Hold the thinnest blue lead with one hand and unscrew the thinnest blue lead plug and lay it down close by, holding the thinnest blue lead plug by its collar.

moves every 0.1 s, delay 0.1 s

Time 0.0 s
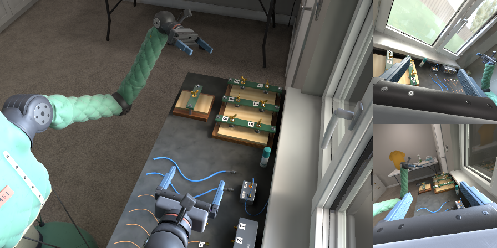C547 R506671370533515593594503466110e415741253 L513691522566513426435461436110e416793561

R498499499 L498498499
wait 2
Re502501503 L499499499e500500498
Re501501503 Le499499497
Re501500503 Le498499496
Re500500503 Le498499496
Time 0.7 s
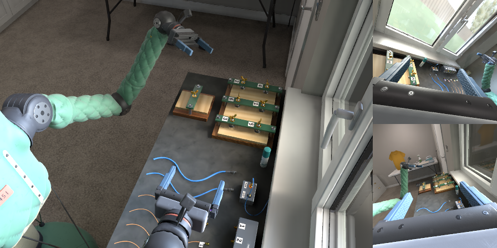C547 R506671371533515593594503466110e415741253 L513691522566513426435461435110e416793560

Re500500502 Le497498495
Re499499502 Le497498495
Re499498502 Le496497494
R498500499e499499502 Le495497494
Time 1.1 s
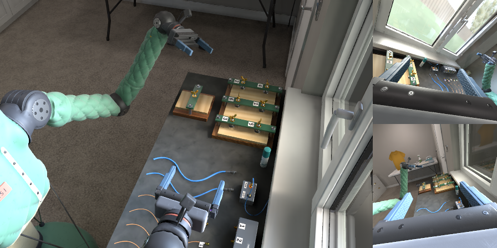C547 R506671370533515593594503466110e413739253 L513691522566513426435461435110e414792559

Re498498502 Le495496493
Re498497502 Le494496492
Re498496502 Le494495492
Re497496502 Le494495492
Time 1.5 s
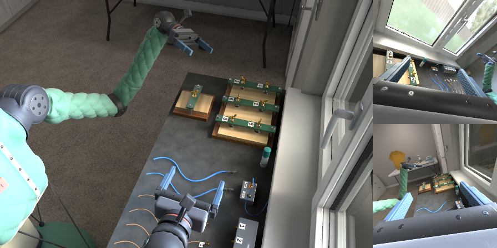C547 R506671370533515593594502466110e411737253 L513691522566513426435461435110e411791556

R499499499e497495502 Le493494492
Re497495503 Le492493491
Re496494503 L498499500e492493490
Re496494502 Le492493490
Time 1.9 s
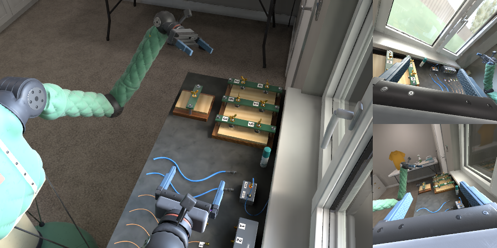C547 R506671370533515593594502467110e409734252 L513691522566513426435461436110e408788552

Re495494502 L498498499e492492491
R497498497e496494503 Le492491491
Re495494502 Le492491490
R496498494e495493502 L497497497e492491490
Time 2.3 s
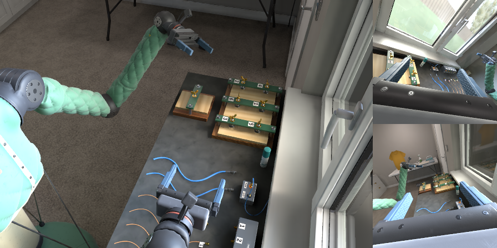C547 R506671372532515593594503467110e406731252 L514692523566513426435460435110e403785549

R497498498500500500500 Le503499500
R499499496
L497490498
L498499501
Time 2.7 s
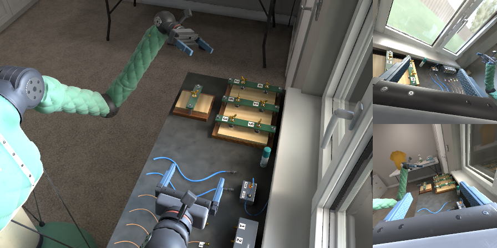C547 R506671372532515594594503467110e406730252 L514691522565513425434461436110e403784548

R499499496
R498498499500500500500 L497497500
Re509509512
Re510513515
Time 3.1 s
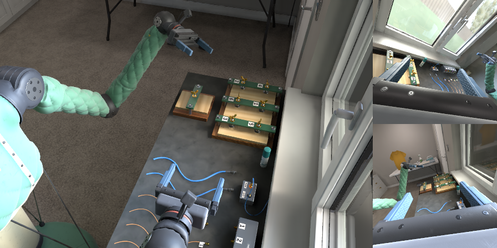C547 R505671372532515594594503467110e406731252 L513692522566513426434461436110e403784548

Re509514515
hold
L501500503
hold
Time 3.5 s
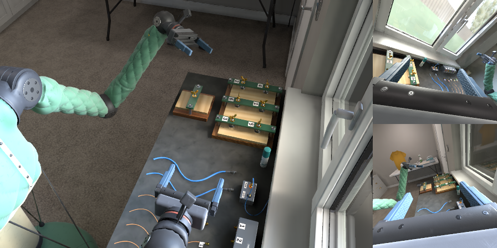C547 R506671372532515594594503467110e407734256 L513692523566513426435460435110e402784547

R497498498
R497498498 L498497497
R498496498 L498495497
R499492499e503495504 L499491499e502493499
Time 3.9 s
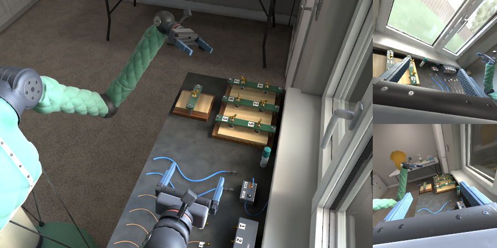C547 R506671373532515594594503467110e408734256 L513691523566513426435461435110e402784548

R499486499e502489503 L499486500e502487499
R498481499e502484503 L498481500e501482499
R498477499e503481503 L498477499e502479500
R498472499e505477504 L498471499e504475502
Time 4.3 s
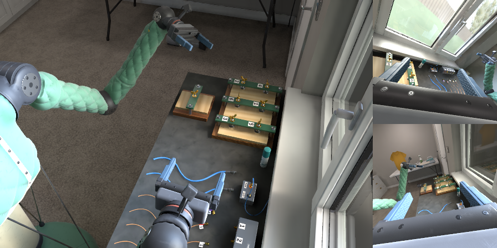C547 R506665373532515594594503467110e408729256 L513685523566513426435461436110e403779548

R498473499e505477504 L499472499e504475502
R498477499e503480503 L499477499e502479500
R499478499e503481503 L499479499e502480499
R499477499e503481504 L498477499e502479500
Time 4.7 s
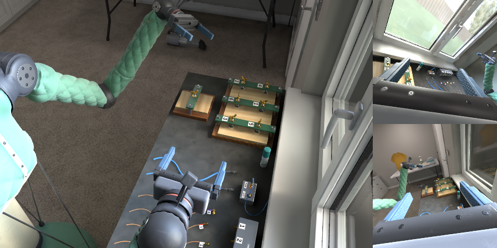C547 R506654373532515594594503467110e408719256 L513675523566513426435461436110e403769548

R498479500e503482504 L498479499e501480499
R498478500e503481504 L498478499e502479499
R498478499e503481503 L498477499e502479500
R498478499e503481503 L498477500e502479500
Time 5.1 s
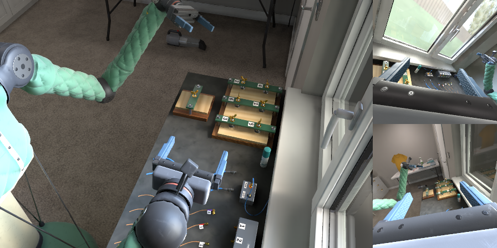C547 R506645373532515594594503467110e408711256 L513666522566513426435461436110e403760548

R498479499e503482504 L498478500e502479499
R498478499e503481504 L499478499e502479499
R498478499e503481504 L499478499e502479499
R498478499e503481504 L498477499e502479500
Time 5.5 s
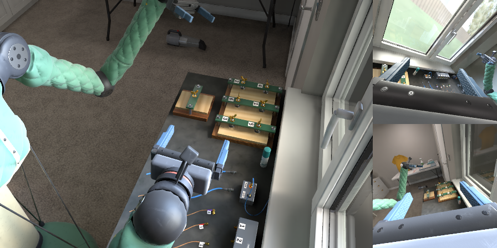C547 R506636373532515594594503467110e408701256 L513657523566513426435461435110e403751548

R498478499e503481504 L498477499e502479500
R498477499e503480504 L498477499e502478500
R498477499e503480504 L498477499e502478499
R498479499e503481504 L498478499e502479498
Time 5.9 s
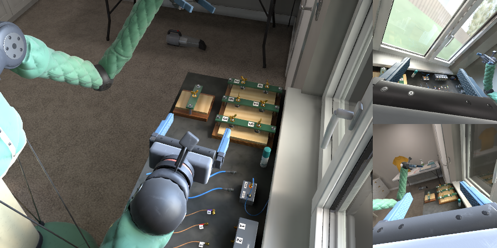C547 R506627373532515594594503467110e408692256 L513648523566513426435461435110e403742548

R499482499e502483504 L498482499e500481497
R499488499e502488504 L498488499e500486497
R498493499 L499492499
R498497499
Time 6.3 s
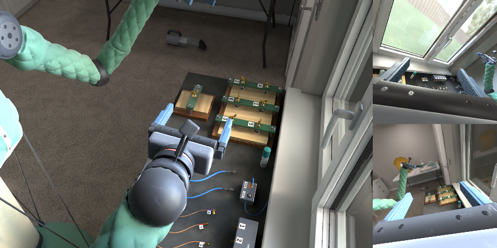C547 R506621373532515594594503467110e408685256 L513642522566513426435461435110e402735547

hold
hold
hold
R500504502499501500493 L500502493501500503493
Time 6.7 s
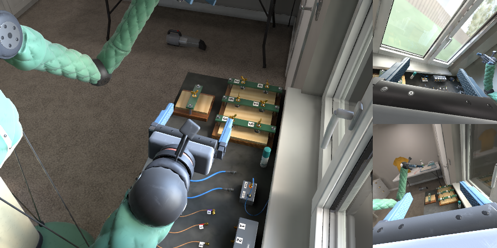C547 R506621373532515594594503467110e408684256 L514642522566513426435461435110e402734548

R504513504498502501485 L504507484501499506485
R508522506497503502500 L508512476501498509500
R510529508496505503493 L512518469502498513493
R512538510496506503500 L515524461503498516500
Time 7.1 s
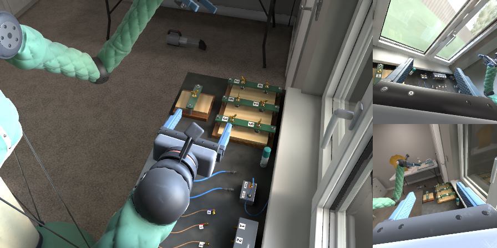C547 R509629375535519592593504464088e408685257 L517646515565521427440455434088e402733549

R513546512495506503493 L517528454504497518493e512485510
R513550512494506503500 L517531451504495519500e517484508
R512549510495507503493 L517531452504494519493e521483506
R510549510495507503500 L517531453504494518500e525484502
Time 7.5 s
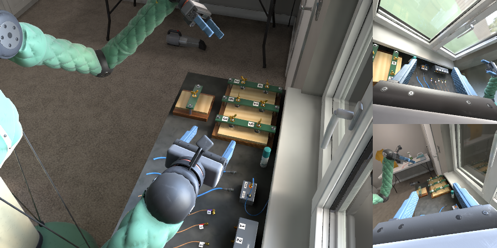C547 R515649381542528586589505455074e407688258 L525660495560542432458444428074e405727554

R510549509495506503492 L517531453504494517492e529485498
R510550509495506503500 L517533453504493517500e533487492
R510549509495506503493 L517532455505493517493e536490486
R509550509495506503500 L516533454505492517500e539492479
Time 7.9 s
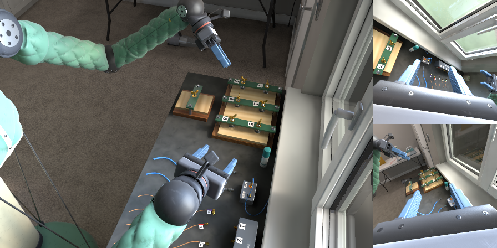C547 R521672385548536580584506447059e406693260 L533675475553561441481441422059e416721554

R509550509496506503493 L516533455505492516493e539496473
R509549508496507502500 L515533456506491516500e539499467
R509550508495507502493 L516535456506490516493e539501461
R509549509495506503500 L515535457506490516500e537502458
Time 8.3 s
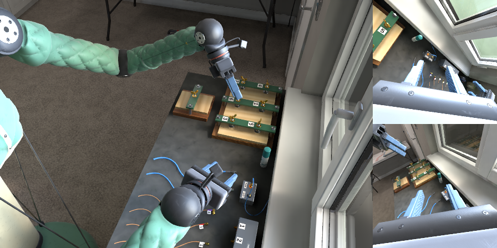C547 R526695389554543573579506439045e406701265 L541690456542578453506446416045e431719544

R510550510495507503492 L514537457507489516492e536503453
R511550509495507503500 L514537459509488516500e534502451
R511548509495507502493 L513538460509487516493e533498452
R511548509495508502500 L512539462510485516500e536482468
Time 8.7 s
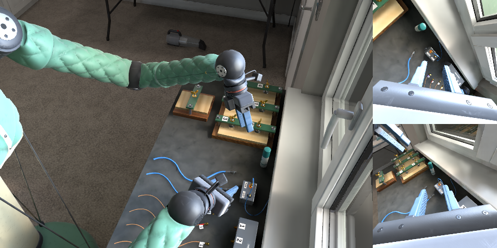C547 R530715393557550565573505432037e407709273 L547706440529590467530458414037e445720526

R512547511495508503500 L511540465512484517500e539471475
R513542511495508503500 L509538473513484516500e537469476
R514536510495508502500 L506535478512485514500e533470476
R512529509496506502500 L503530485510487510500e524481476
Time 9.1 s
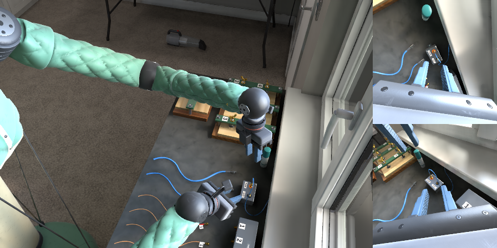C547 R537737398562557553564502423030e408717284 L553726424509599490559487420030e460711515

R510520508497504501500 L502524490507491507500e516489479
R508514506 L500519494504496504500e511491488
R506509506 L499513497e507494493
R503503503500501500500 L498507498
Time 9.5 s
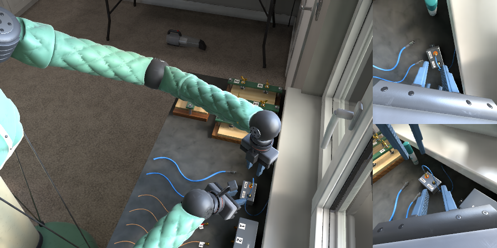C547 R542747401564560548560500420030e411721292 L555737420500600500568501427030e467704509

R500499501 L499501499
hold
L499498499
hold
hold
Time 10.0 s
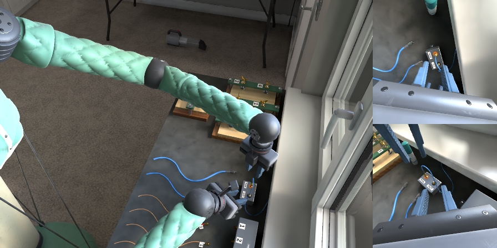C547 R543747402564560547559500419030e411722294 L555738420500600500568500427030e467704510

R498497499 L498497500
L497496499
R498497499
hold
hold
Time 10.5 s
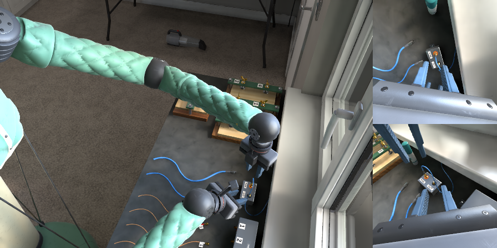C547 R543747402564560547559500419030e411722294 L554738420500600500568500427030e467704510

R501501501500500500496 L500502500500499500496
R504504503 L500507500
R507507506 L500515500
R509508507500500500496 L500522500
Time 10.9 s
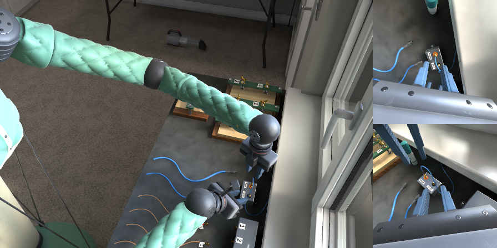C547 R545749403564560547559500419026e412722295 L555741420500600500569500427026e467704509

R510509507500500500496 L500527500
R510509507 L500529499
R508508506 L499524499500500499500
R506505505 L498519499
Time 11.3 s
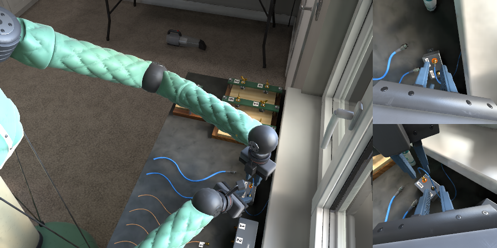C547 R549754406564560547559500419022e415722300 L555753420500600500569500427026e465708509

R504503504 L499512499
R502502502 L499506499
L499501499
hold
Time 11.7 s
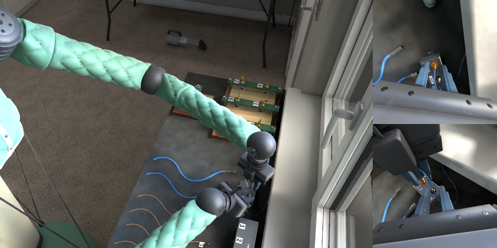C547 R552756408564560547559500419022e416722303 L555758420500600500569500427026e464710508

R499498499500500500496 L499498500
hold
hold
R498498500500500500496
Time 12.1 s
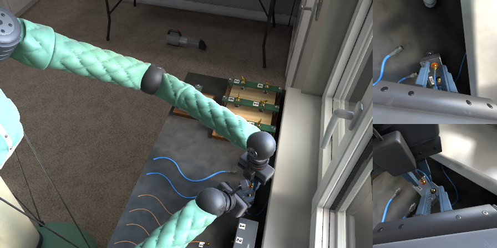C547 R552756408564560547559500419018e416722304 L555759420500600500569500427026e464710508

hold
R498498500500500499496 L498498499
hold
R499498499500500500497
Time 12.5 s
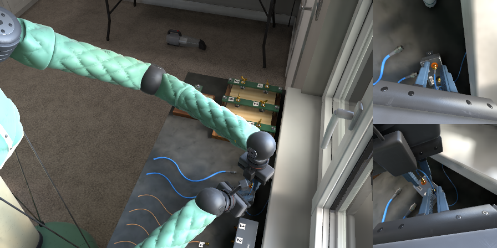C547 R552756408565560547559500419010e416722304 L555759420500600500569500427026e464710508

R499498499
R498499500500500500497
R498499500
hold
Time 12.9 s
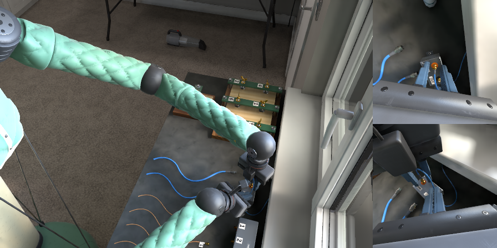C547 R552756408564560547559500419001e416722304 L555759420500600500569500427026e464710508

hold
hold
L499498499500500500489
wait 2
L499499500
